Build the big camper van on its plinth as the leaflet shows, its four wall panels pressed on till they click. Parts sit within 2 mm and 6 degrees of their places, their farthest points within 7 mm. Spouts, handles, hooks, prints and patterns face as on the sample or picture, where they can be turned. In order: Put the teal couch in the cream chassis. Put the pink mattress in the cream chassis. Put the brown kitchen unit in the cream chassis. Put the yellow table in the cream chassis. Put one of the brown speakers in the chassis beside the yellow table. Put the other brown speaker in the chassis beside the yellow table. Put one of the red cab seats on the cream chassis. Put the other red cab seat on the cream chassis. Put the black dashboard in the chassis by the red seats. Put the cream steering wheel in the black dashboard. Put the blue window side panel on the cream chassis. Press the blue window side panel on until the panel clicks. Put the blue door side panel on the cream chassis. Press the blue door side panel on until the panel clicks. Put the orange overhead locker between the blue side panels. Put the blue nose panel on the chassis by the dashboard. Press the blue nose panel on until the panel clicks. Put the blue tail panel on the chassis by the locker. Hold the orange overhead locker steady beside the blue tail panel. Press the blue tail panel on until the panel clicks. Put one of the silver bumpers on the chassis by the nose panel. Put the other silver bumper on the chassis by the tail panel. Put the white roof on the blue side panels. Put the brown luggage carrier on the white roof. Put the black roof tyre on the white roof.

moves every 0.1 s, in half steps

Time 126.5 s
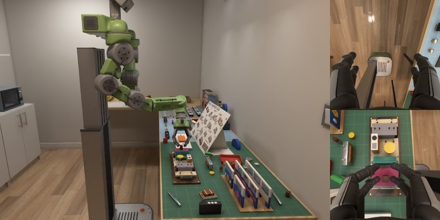C513 R525626554502588453400500496020t518483647i518519647m482518647r482481647e459557545 L435602723500600499600500505126t518574647i518426647m482426647r482574647e440564651

Rt500502500i500498500m500497500r500503500
Rt500501500i500499500m500498500r500502500
Rt500505499i500494499m500494498r500507498
Rt500508497i500489496m500489496r500511496
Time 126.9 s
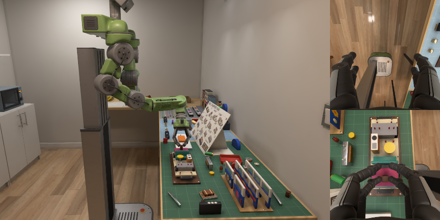C513 R525626554502588453400500496013t518486646i518515646m482515647r482485647e459557545 L435602723500600499600500505126t518574647i518426647m482426647r482574647e440564651

hold
Ri500495498
Rt500495502i500506503m500500501r500500501
hold
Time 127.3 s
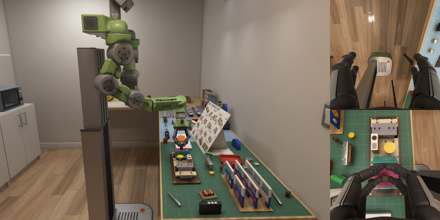C513 R525626554502588453400500496001t518491644i518508644m482514646r482486646e459557545 L435602723500600499600500505126t518574647i518426647m482426647r482574647e440564651

hold
Ri500502501
Rm500498499r500502499
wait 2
Rm500498499r500502499
R498496498m500497499r500503499
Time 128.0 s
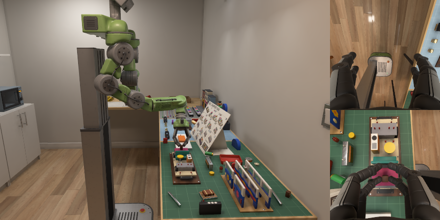C513 R525626554502588453400500496011t518487646i518514646m482515647r482485647e459557545 L435602723500600499600500505126t518574647i518426647m482426647r482574647e440564651

R498482496
R497466488500500496500
R494454460499500488500
R490456426501500480500
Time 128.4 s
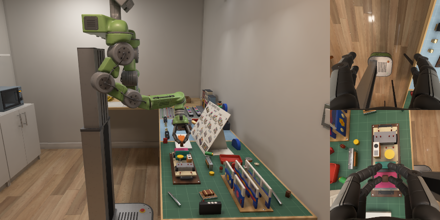C513 R525619549507588454400506496011t518487646i518514646m482515647r482485647e455556542 L435602723500600499600500505126t518574647i518426647m482426647r482574647e440564651

R486474401500502474500m500496499r500504499
R485496391500502472500
R486522395500500470500
R487544411498500472500e417538481 Le500498500
